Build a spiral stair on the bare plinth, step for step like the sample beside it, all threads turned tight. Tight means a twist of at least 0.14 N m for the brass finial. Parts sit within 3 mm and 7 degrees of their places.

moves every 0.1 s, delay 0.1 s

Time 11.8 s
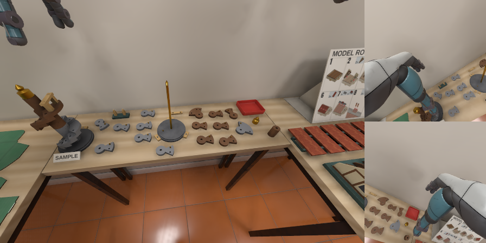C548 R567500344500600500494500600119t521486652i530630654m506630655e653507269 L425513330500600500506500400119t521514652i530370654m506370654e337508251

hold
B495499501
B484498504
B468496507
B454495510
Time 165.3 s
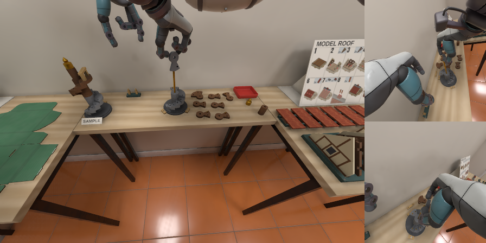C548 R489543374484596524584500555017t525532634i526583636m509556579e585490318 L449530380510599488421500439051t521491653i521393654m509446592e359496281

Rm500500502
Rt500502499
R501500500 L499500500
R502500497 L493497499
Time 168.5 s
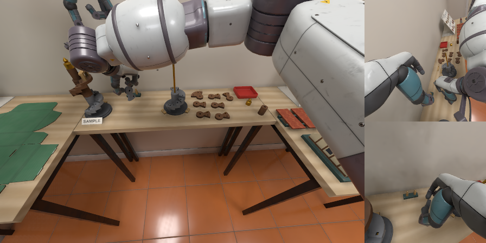C548 R435582373475596515554501584017t524532634i526582636m509556579e546511330 L429523379510599488421500439051t521491653i521393654m509446592e353500276

R500525500
R501519500m500500502
R500513500
R499507500
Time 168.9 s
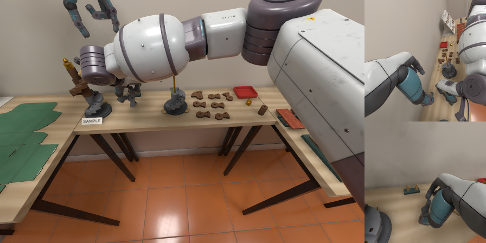C548 R435590373474596515553501585017t524532633i526583636m509556581e546515331 L429523379510599488421500439051t521491653i521393654m509446592e353500276

R500503500
R500501500500499500500
hold
hold
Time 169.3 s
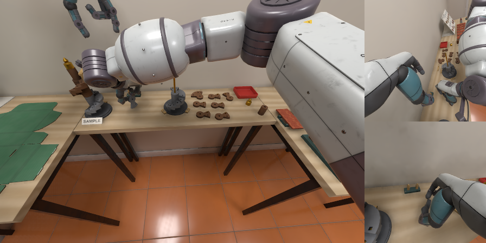C548 R435591373474596515552501585017t524532633i526583636m509556581e546516331 L429523379510599488421500439051t521491653i521393654m509446592e353500276

hold
R500500500502500502500
R500500500503500505500
R501501499505500509500
R501502499508500513500
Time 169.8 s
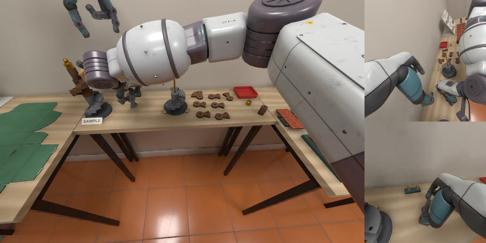C548 R435591374470594518552501585017t524532633i526583636m509556581e550517331 L429523379510599488421500439051t521491653i521393654m509446592e353500276

R501504500509500516500t500502499
R500504500509500516500
R500503500509500516500i501494498
R501504499508500514500i501495498m500500499
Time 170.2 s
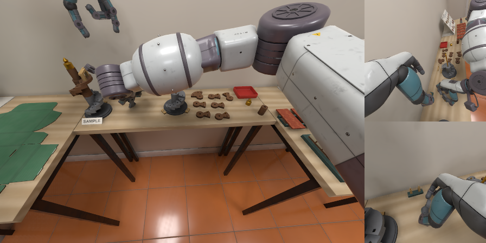C548 R434591374451582529553501585017t525532634i526583635m509556581e558524332 L429523379510599488421500439051t521491653i521393654m509446592e353500276

R503504498506500510500e513511500
R506504496503500505500
R507503495501500502500
R508504495
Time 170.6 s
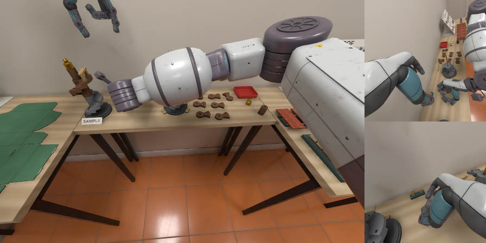C548 R436593373441573535552501585017t525532634i526583635m509556580e563527331 L429523379510599488421500439051t521491653i521393654m509446592e353500276

R510504494m500500501
R511504493
R511504494
R511505494
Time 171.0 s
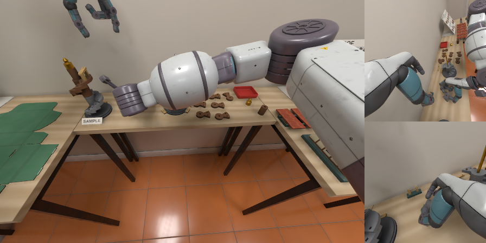C548 R440594370441573535553501585017t525532634i526583635m509556581e567528331 L429523379510599488421500439051t521491653i521393654m509446592e353500276

R511506494499500498500
R510506494497500495500
R507506495495500492500
R506507496494500491500
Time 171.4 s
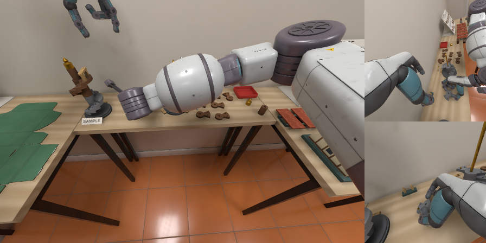C548 R444597368445576533553501585017t525532634i526583635m509556581e569527331 L429523379510599488421500439051t521491653i521393654m509446592e353500276

R506508496494500490500
R507508496493500488500
R506508497492500487500i500495498
R505508498492500487500t500503498m500500499
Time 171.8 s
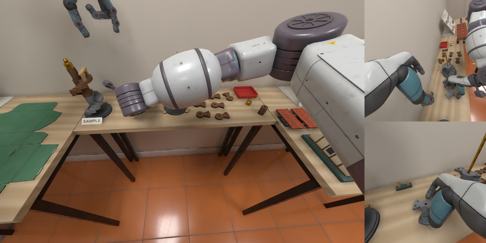C548 R448601366457587525553501585017t525532634i526583635m509556581e565523331 L429523379510599488421500439051t521491653i521393654m509446592e353500276

R503509498493500488500t500504498i500494498m500500498e484491501
R503508498495500490500t500505498i501493498e485491500
R502507498496500493500t500504498i501494498
R501505500497500495500t500505498i501493497
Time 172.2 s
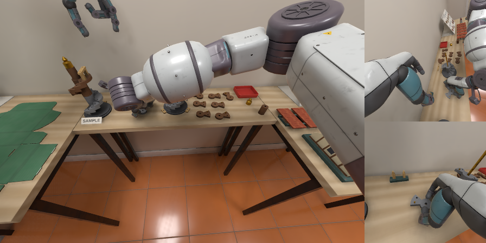C548 R450605364471594517553501585017t525532634i526583636m509556579e560520331 L429523379510599488421500439051t521491653i521393654m509446592e354500275

Rt500502499i501495498
R500504500t499503498
Rt499504498i501494498
Rt499505498i501493498
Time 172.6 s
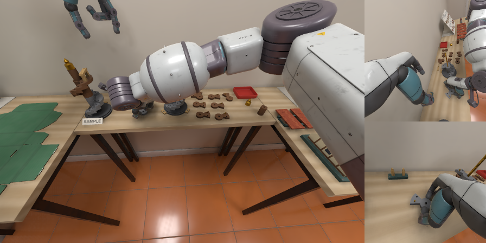C548 R450606365474595515553501585017t526532634i526582635m509556579e558521331 L429524379510599488421500439051t521491653i521393654m509446592e353501276

Rt499506498
Ri501492498
Rt499505498i501494498
R500501500t500502499i500498499
R500499500t500499500i500501500
R500498500501501500500
Rt500498500i500501500
R500499500500502500500t500497500i500504500m500499503
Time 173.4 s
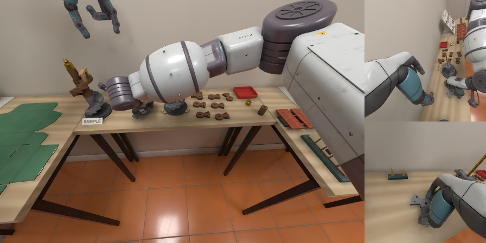C548 R450605364475595516553500585019t525530634i526583635m509556579e558520331 L429524379510599488421500439051t521491653i521393654m509446592e353501276

R500500500500505500500t499494500i499507500m500500507
R499501500500511500500t499496500m500500507
R498502499501515499500m500500508
R498502499501517499500m500499506
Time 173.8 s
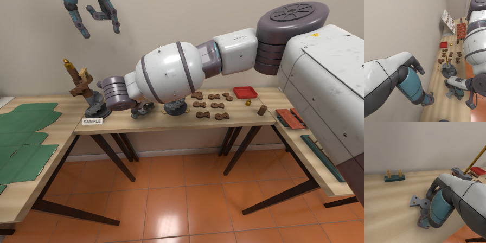C548 R450605365477595520565500576027t525525634i525590635m509555587e553522332 L429524379510599488421500439051t521491653i521393654m509446592e353501276

R498502499500517499500m500499505
R498501499500515499500m500500503
R498501499500511499500
R499503500500507499500
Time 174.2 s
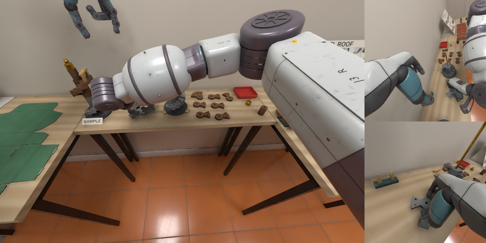C548 R449606364483596524579499561027t524525634i525590635m509554592e545525332 L429524379510599488421500439051t521491653i521393654m509446592e353501276

R500505500500504499500
R500505500
R500503500
hold
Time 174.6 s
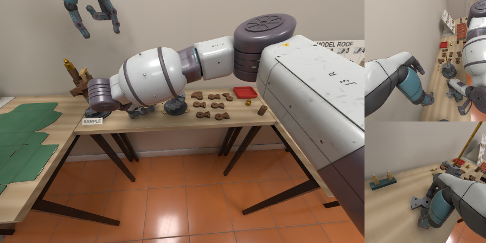C548 R449607364484596524581499558026t525526633i525590635m509555593e544526332 L429524379510599488421500439051t521491653i521393654m509446592e353501276

hold
Rt499504500i500497500
R500501500t500507500i501493500
Rt500510500i501490500
Rt500501500i500499500
Rt500501499i500499499m500500498
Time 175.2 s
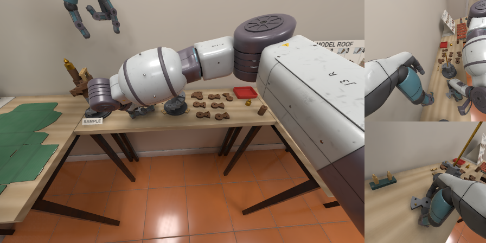C548 R449607364484596524581499558018t525531633i525585636m509555593e544526332 L429524379510599488421500439051t521491653i521393654m509446592e353501276

Rt500504498i501497497m500499496
Ri501495498
Rt500507499i501493498m500500496
Rm500500496
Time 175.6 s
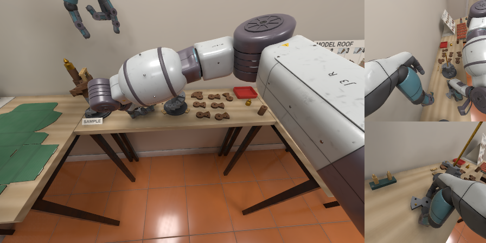C548 R449607364484596524581499558018t525531632i526585634m509554589e544526332 L429524379510599488421500439051t521491653i521393654m509446592e353501276

Rm500500496
Rm500500496
Rm500500496
hold
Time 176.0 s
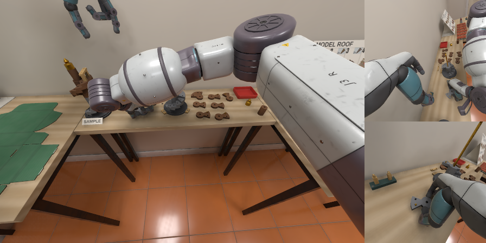C548 R449607364484596524581499558017t525532633i525584635m509554584e544526332 L429524379510599488421500439051t521491653i521393654m509446592e353501276

Rm500500497
hold
R500499501t500506498m500501498
R500492500
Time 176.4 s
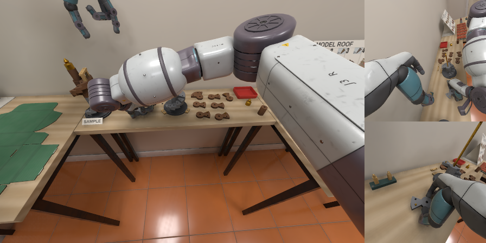C548 R449607364484596524581499558017t524532633i525584635m509554580e544526332 L429524379510599488421500439051t521491653i521393654m509446592e353501276

R502482499500501500500
R508467497500503500500t501504499i501496499m500501499
R515456497500505500500t500502500i500498500e512470497
R521450496500506500500i500497499m500500501e515454493 Le500502500
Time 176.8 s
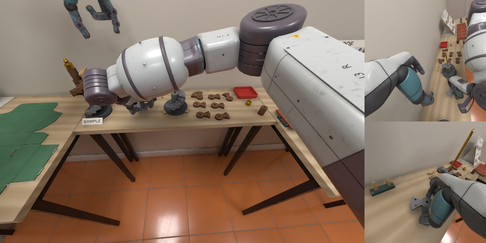C548 R453595363485596525584499555018t524532633i526585635m509556579e547518331 L429523379510599488421500439051t521491653i521393654m509446592e353501276

R525450495499507500500t500503499i500496499m500500501e515442488
R527449495499508500500t501504498i501495498e518444486
R527450495499508500500t501505498m500500499e519457487
R527450496499509500500t501506498i501494498e521469489
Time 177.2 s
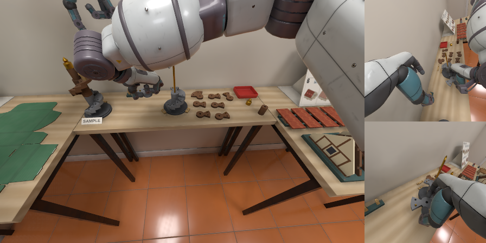C548 R464574361487595527589499546018t524532633i526585635m509556580e555496326 L429523379510599488421500439051t521491653i521393654m509446592e353500276

R528452497498509500500e522474489
R529453502498509500500i501494498e521465484
R530453507499509500500t501507498i501493498e518460480 L500500500
R531457514499510500500e519470483
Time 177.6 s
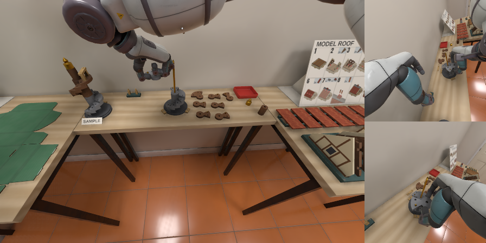C548 R476554361490596527594501534018t524532633i526584635m509556579e564482319 L429523379510599488421500439051t521491653i521393654m509446592e353500276

R530463521499510500500e517483489
R526475526499509499500t501506499i501494499
R521486526499507499500t500504499i500497499
R513498518500504500500t500503499m500500501
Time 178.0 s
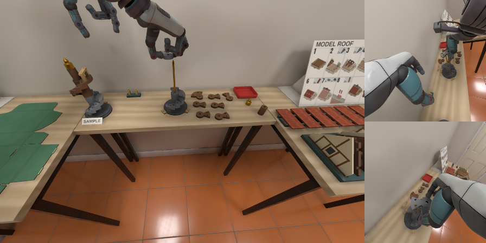C548 R487542371493596526598501522018t524532633i525584635m509556579e570478316 L429523379510599488421500439051t521491653i521393654m509446592e353501276

R507504510500502500500
R503505503t501504499i501495499
R500502501
R499501500501500500500m500500499
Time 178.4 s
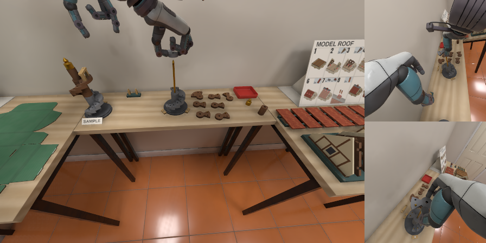C548 R489544373493596526598501520018t524531633i526585635m509556580e571479317 L429523379510599488421500439051t521491653i521393654m509446592e353500276

hold
hold
hold
R500503500502501501500
R500507501503502502500
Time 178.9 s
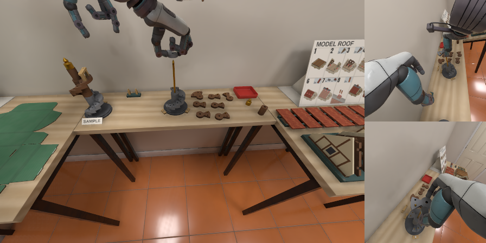C548 R489544373493596527598501520018t525531633i526584636m509556579e571480317 L429523379510599488421500439051t521491653i521393654m509446592e353500276

R500512501503502502500
R500516501
R500525500
R500534500
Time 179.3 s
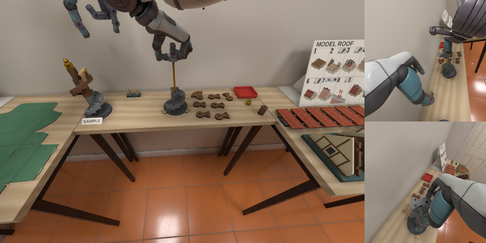C548 R489550374492595530598503518018t525531633i526584636m509556579e571483319 L429523379510599488421500439051t521491653i521393654m509446592e353500276

R500541500t500503499i500497499e498517508
R500544500m500500501e498518508
R500544499m500500502e498521509
R500543499e496521509
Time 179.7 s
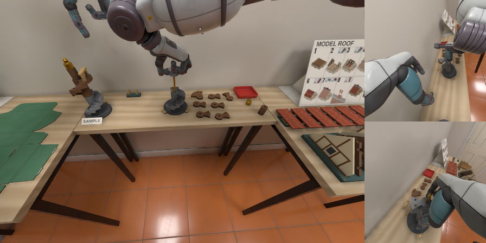C548 R489567374492595530598503518018t524531633i525585636m509556579e570491322 L429523379510599488421500439051t521491653i521393654m509446592e353500276

R500537499t501504499
R500530500m500500501
R500521500i501496498
R500513500t500503499
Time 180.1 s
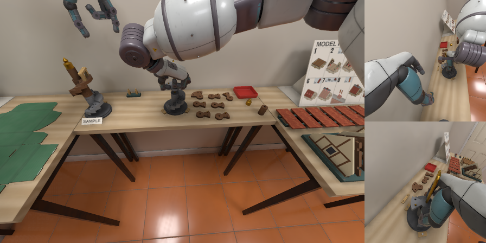C548 R489582374492595530598503518018t525531633i525585636m509555581e569498325 L429523379510599488421500439051t521491653i521393654m509446592e353500276

R500507499i500497499
hold
R500501500
R500501500t500504499i500496499
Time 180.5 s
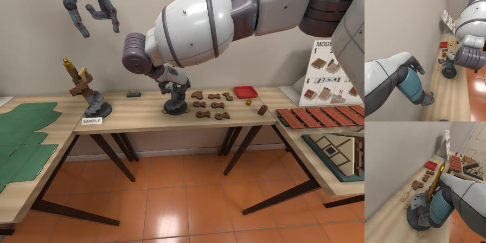C548 R489584374492595530598503518018t525531633i526584635m509556581e569499326 L429523379510599488421500439051t521491653i521393654m509446592e353500276

Rt501505499i501495499m500500499
Rm500500498
Rt500504499m500500499
R500500500t500501500i500499500
Rt500499500i500501500m500500501
R500500500
Rt500499500i500501500m500500501
Rt500499500i500501500
Rt500496501i499503500
Rt500494501i499505500
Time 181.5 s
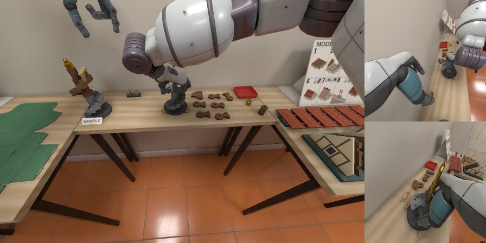C548 R489584374492595530598503518022t525529634i525587635m509556581e569499325 L429523379510599488421500439051t521491653i521393654m509446592e353500276

Rt500496500i499504500m500500502
Rt500499499m500499506
Rm500500507 Lt500501500i500498501
Rm500500507 Lt500508501i500491501
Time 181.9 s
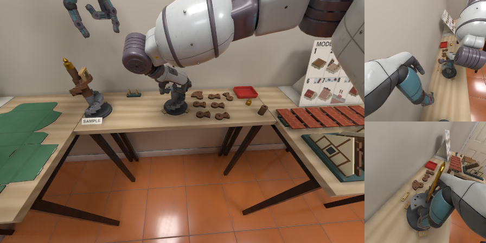C548 R489584374492595530598503518027t525525633i525591635m509555586e569499325 L429523379510599488421500439051t521491653i521393655m509446592e353500276

Rm500500506 Lt500516500i500487500
Rt499500500 Lt501518499i501482498
Lt501514498i501486498
Rm500500501
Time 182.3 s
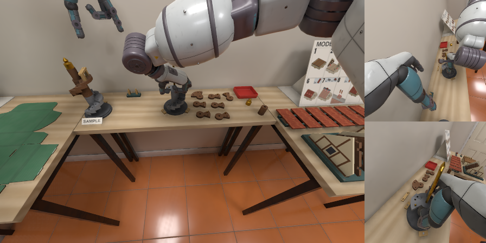C548 R489584374492595530598503518027t524525633i525591635m509555592e569499325 L429523379510599488421500439081t522511653i522372653m509446592e353500276

Lt500503499
hold
R500499500 Lt499500500i500501500
R500494499 L505502497500499500500t499496501i499504501
R501487496 L511506492t500493502i499507501
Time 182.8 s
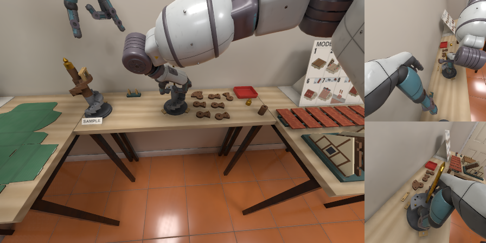C548 R489584374492595530598503518027t524525633i525591635m509555593e569498325 L429523379510599488421500439082t521513652i522375654m509446592e353500275

R508483484 L522511485500497500500t500490501i499507500
R516483470 L532515479499495499500t500489500i500507499e494501492
R529486466 L540518474499494499500t500490499i500505498e494503493
R540489471 L542520472500494499500t500491500i500506499e494509496
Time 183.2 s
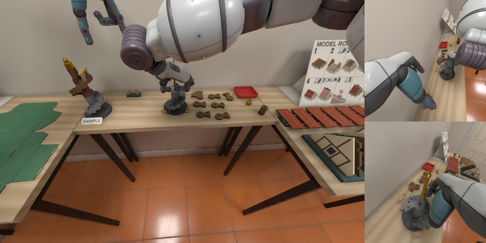C548 R493577365492595531598503518027t524525633i525591635m509555593e577493322 L440529372511599487425500434064t521501653i521387655m509446592e351501273

R547492476 L543521473500494499500t500490500i500507500
R548492478e547491480 L542521474499494498500t500491499i500510496
R549493478e548494478 L542521475499494498500t501490492i501510490
R549492478e547496476 L542523476499493498500t502489486i502510486
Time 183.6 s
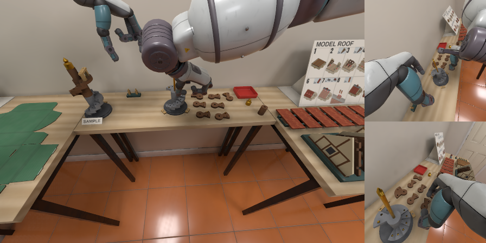C548 R512573355491595531598503518027t524525633i525591635m509555593e597490313 L458537360513598488431500428047t521489653i521398652m509446592e350503272

R549492478e548499474 L542526479499492498500t502490483i503508485
R549492478e547500471 L542529484499491498500t501495489i501503492
R548493479e548501468 L541533490500491498500t501495493i501503495
R548493479e547502465 L539536494500490498500t500495497i499500503m500500499
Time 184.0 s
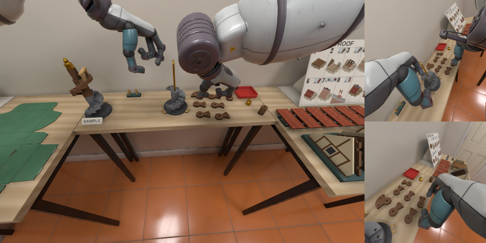C548 R533570345492595531598503518027t524525633i525591635m509555593e618490301 L475549352517598488440500420030t524477635i524407636m509446592e355500277

R547493479 L537538499499489498500t500501500i500499500m500500501
R545493479 L536539503499488498500t500501501i500499500
R539494483 L535541507500488498500t500501502i501502498m500500499e526503529
R531495487 L534541508500488498500t500498500i501504498m500501496e530506531
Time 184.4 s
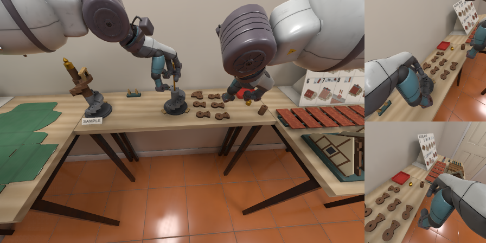C548 R552567336492595531598503518027t524525633i525591635m509555593e637494285 L491565352521597490454501411029t524476635i524407637m509446593e365500289

R521497491 L534541508500488498500e530512532
R512498494 L533541508501487498500t500501498i500500499m500500502e530518532
R506499497 L533541508501487498500t500502500i499500500e532523532
R504499499 L533540509501488498500t500499500i500502500m500499501e533527531
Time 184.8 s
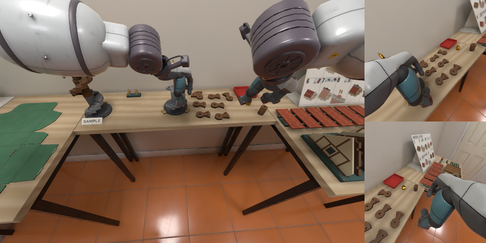C548 R560566333492595531598503518027t524525633i525591635m509555593e643496278 L506582355525597494471501404026t524475634i525410635m509446591e378507302

L529534508501490498500i500503499m500501496e529524526
L523527506501492498500t500499499i500499500m500500501e524521519
L515518504501494499500m500500502e518514513
L508512502500496500500
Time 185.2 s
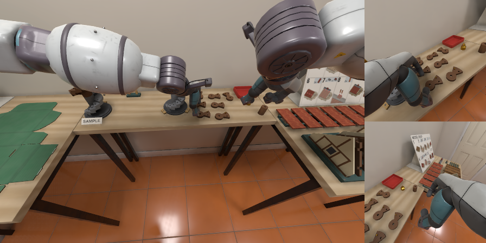C548 R561565332492595531598502518027t524525633i525591635m509555593e643496278 L517596358529596497484502401025t524474634i525411635m509446591e389516310

L505506501
L503503501501499500500
L501502501501499500500
hold
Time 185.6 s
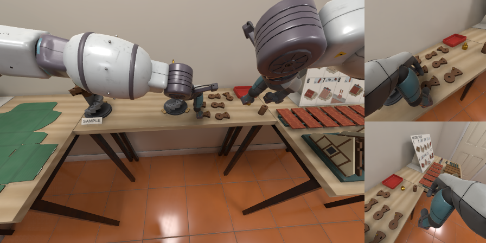C548 R561565332492595531598502518027t524525633i525591635m509555593e644496278 L519598359529596498487502401026t524474633i525410635m509446593e391517312

hold
L499505500
L498512500
L498517500
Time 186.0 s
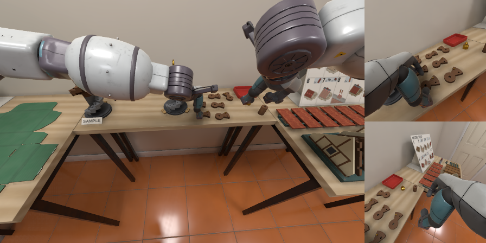C548 R561565332492595531598502518027t524525633i525591635m509555593e644496278 L519600359529596499487502401026t524474633i525410635m509446593e390519312

L499518501500499499500e501513502
L500516500e502510502
L500510500
L500505500
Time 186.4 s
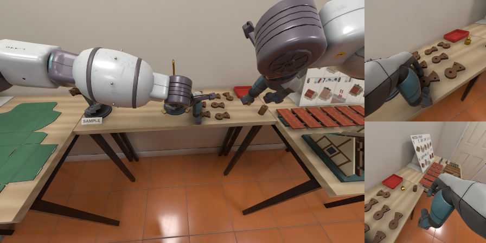C548 R561565332492595531598502518027t524525633i525591635m509555593e644496278 L519606359529596499488502401026t524474633i525410635m509446593e391523313

L499503500
hold
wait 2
L500502500t499497500i500503500
Lt500493500i501507500
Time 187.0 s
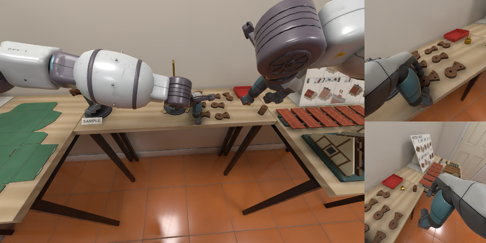C548 R561565332492595531598502518027t524525633i525591635m509555593e644496278 L519607359529596499488502401026t524474633i525410635m509446593e391523313

Lt500490500i501510500
Lt500499500i500501500
Lt500499500i500501499m500500498
Lt500496499i501503498m500501496
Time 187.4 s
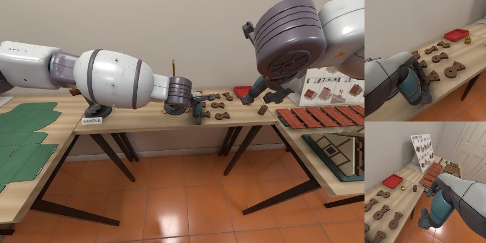C548 R561565332492595531598502518027t524525633i525591635m509555593e644496278 L519607359529596499488502401019t525470633i525414635m509446592e391523313

L500501500t500495499i501505498
Lt500493499i501507498m500500496
L500500500m500500496
L500492500t500494499i501506499m500500496
